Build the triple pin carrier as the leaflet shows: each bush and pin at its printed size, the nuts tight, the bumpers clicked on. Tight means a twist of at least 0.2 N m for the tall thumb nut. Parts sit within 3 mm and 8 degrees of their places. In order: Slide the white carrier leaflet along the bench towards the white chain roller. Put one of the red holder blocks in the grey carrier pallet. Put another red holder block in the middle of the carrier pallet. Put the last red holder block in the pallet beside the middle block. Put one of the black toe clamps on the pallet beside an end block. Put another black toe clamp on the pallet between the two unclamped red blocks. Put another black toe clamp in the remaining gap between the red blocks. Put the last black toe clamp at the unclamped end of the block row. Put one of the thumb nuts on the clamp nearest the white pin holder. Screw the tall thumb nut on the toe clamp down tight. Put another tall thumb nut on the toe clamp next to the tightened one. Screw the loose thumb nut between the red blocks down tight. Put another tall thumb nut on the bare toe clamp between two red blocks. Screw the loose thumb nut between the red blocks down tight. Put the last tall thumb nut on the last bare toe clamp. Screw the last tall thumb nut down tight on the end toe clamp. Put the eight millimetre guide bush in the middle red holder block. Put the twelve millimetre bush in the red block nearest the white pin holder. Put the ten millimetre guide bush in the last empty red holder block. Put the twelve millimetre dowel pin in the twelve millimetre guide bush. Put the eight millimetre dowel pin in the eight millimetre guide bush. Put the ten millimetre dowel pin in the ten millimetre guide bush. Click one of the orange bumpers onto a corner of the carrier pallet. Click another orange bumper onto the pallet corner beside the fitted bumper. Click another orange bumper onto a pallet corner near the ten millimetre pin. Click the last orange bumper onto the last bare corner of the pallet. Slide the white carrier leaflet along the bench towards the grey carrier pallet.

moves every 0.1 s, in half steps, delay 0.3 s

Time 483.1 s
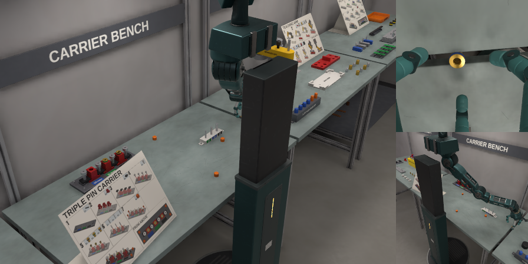C531 R558778767500600500526500403082t500445653i540523652m460523652e544709688

Rt500512489i497498497m503498497
Rt500512487i498499499m503498499
Rt500510491i498499499
Rt500505499m502499499
Rt500493506i499500500m501500500
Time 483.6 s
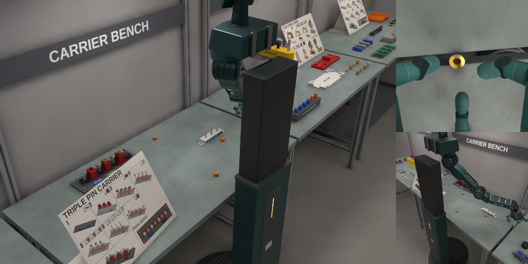C531 R558779767500600500526500403047t500462645i525515637m475515637e544710688

Rt500497501i499499500
Rt500502496
Rt500506495
hold
Rt500503500
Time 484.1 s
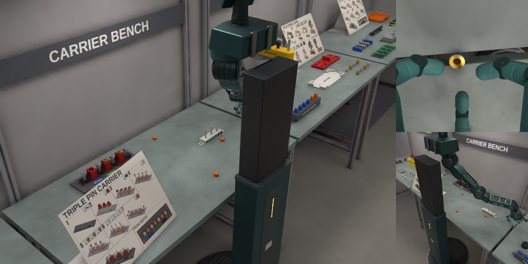C531 R558779767500600500526500403042t500466641i524514637m476514637e544710688

Rt500502500
hold
R500506500e500506500
R500520500e500520500
R500532500e500534500
R500534500e500536500
